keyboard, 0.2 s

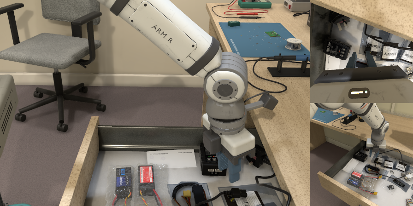R 153 465 550, 14 98 10, 39 4 -92, 29. Camera 522, 0 49 87, 100 0 0

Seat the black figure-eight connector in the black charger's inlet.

> d3 f3 s7 e8
